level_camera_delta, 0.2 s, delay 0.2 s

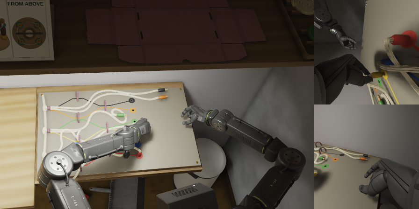R 303 1334 845, -57 82 -8, -15 -1 99, 13, tips 12 21 104, 13 57 105, 5 37 62, -8 34 55, -18 33 50. L 111 1336 792, -21 71 67, -96 -1 -29, 0, tips 12 -32 105, 14 -44 106, 5 -37 55, -8 -36 48, -18 -35 44. Base. Camera 1385, 12 82 56, 99 -14 0

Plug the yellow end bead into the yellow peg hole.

R500501501500500500499t499500500i500500500m500500500r500500500l500500500 L499511500500500500501t501486496i503514495m500500499r500500500l500500499 B500500500
